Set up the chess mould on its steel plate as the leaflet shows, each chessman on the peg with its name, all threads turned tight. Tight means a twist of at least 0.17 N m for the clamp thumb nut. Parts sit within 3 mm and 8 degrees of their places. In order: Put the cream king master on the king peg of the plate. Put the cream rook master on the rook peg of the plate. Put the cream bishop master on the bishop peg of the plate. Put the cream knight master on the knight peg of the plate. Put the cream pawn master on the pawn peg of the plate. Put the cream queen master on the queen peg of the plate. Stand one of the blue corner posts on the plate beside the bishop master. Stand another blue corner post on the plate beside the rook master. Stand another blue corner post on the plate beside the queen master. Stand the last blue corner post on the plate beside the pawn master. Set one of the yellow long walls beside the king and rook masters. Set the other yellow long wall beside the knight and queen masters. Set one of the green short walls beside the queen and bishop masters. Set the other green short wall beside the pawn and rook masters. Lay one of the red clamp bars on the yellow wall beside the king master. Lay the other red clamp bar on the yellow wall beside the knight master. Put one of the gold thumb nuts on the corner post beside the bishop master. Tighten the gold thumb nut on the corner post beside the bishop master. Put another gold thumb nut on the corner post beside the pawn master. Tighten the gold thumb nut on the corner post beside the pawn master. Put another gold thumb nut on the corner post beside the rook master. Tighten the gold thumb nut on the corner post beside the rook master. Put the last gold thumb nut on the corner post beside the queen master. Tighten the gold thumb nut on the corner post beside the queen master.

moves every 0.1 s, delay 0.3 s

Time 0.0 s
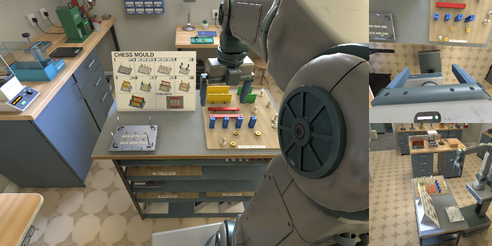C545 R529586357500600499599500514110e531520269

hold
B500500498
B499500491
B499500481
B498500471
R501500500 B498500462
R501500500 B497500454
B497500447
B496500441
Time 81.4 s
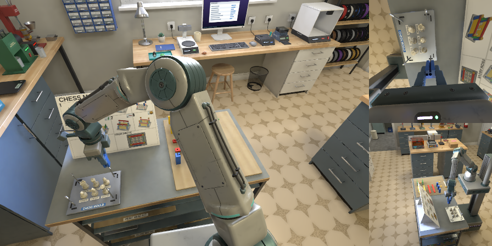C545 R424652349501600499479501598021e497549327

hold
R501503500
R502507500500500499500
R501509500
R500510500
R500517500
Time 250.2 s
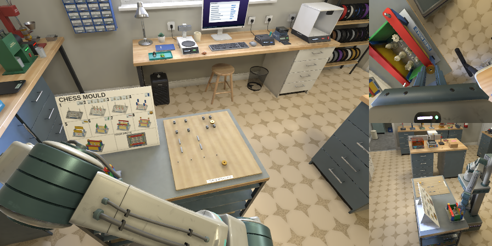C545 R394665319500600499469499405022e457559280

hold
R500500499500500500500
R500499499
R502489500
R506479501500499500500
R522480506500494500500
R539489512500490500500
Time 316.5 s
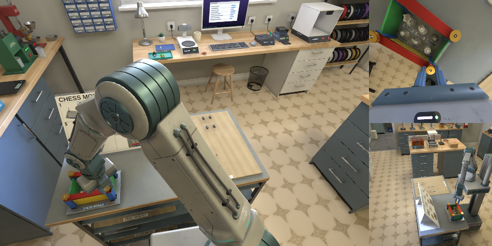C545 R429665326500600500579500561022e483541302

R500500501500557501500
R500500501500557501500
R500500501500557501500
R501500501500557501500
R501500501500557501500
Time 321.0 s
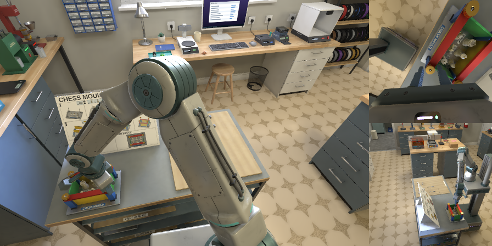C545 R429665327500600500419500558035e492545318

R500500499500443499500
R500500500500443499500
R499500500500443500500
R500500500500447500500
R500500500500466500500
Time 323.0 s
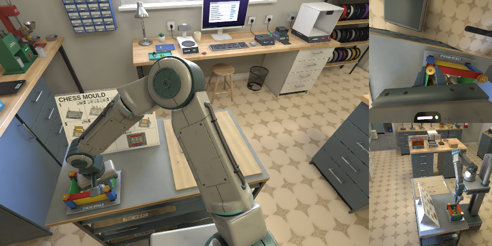C545 R429665327500600500404500473022e496550328

R501500500500559500500
R501500500500559500500
R501500500500559500500
R500500500500559501500
R500500500500559501500
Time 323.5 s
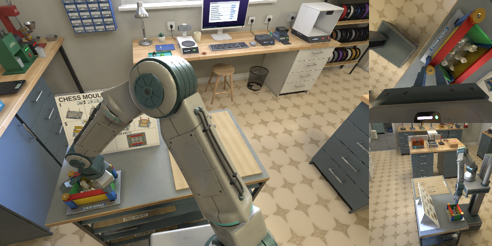C545 R429665327500600500433500574022e491545317

R500500500500560500500
R500500500500560500500
R500500500500559501500
R500500500500559501500
R500500501500559501500
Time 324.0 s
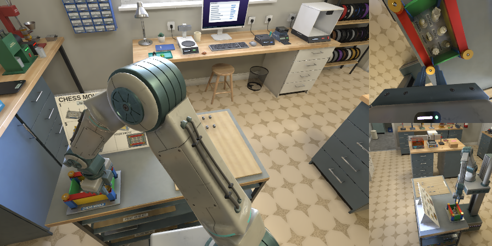C545 R429665326500600500536500593022e486542307

R500500501499559500500
R500500501499559501500
R500500501500559501500
R500500501500559501500
R500500501500559501500
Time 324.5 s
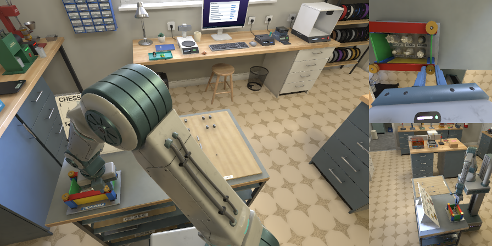C545 R429665326501600500598500521022e481541299

R501500501500559500500
R501500501500560500500
R501500501500560500500
R501500501500559500500
R501500501500559500500
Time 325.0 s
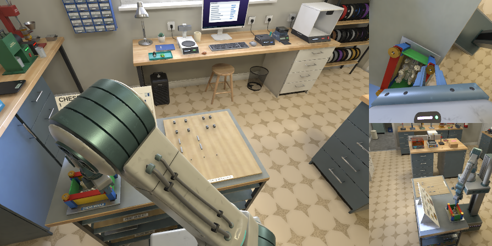C545 R429665326500600500554500416022e475542288

R500500501501556500500
R500500501501536500500
hold
hold
hold
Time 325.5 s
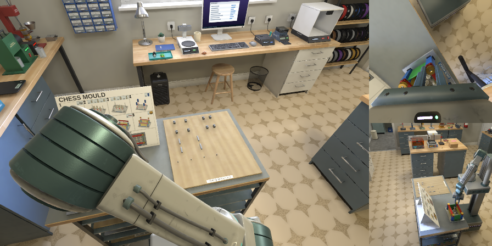C545 R429665326500600500465500406022e471544281

R501500501500512500500
R501500501500522500500
R500500501500517500500
hold
hold
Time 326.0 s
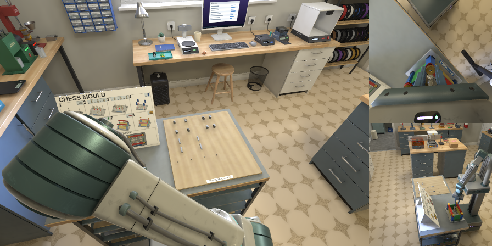C545 R429665326500600500447500415022e469545278

R500500501501501500513
hold
hold
hold
R500498499
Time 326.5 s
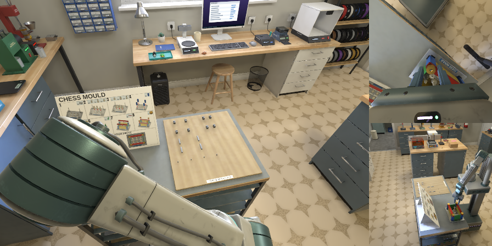C545 R429665327501600501442501418035e469545278

R501490499
R501480499500500501525
R502468499
R504459498
R508456494e523482484
R513457491e526482483
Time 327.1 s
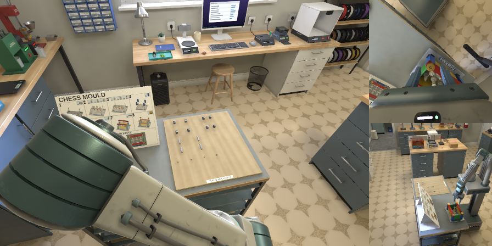C545 R429657326500600501442500418060e473541275

R516463489e528483485
R517470489e525486486
R514480491499500499500e517491488
R509487493e510495492
R504494497
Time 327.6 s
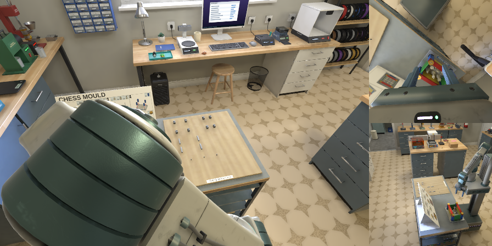C545 R435638323499600501442500418060e485533269

hold
hold
hold
hold
hold
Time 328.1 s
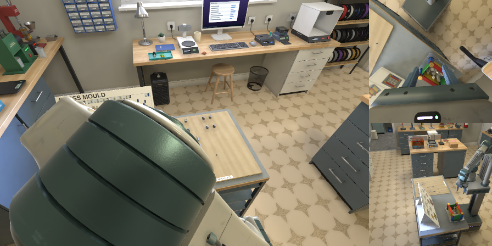C545 R438633320500600500442500418060e491530265

hold
hold
hold
hold
hold
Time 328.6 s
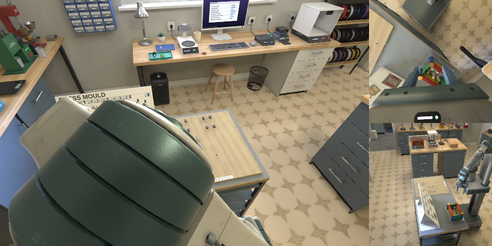C545 R438633320500600500442500418060e491530265

hold
hold
hold
hold
hold
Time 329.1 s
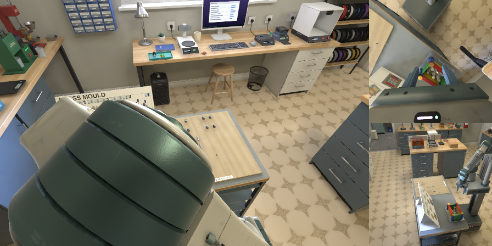C545 R438633320500600500442500418060e491530265

done
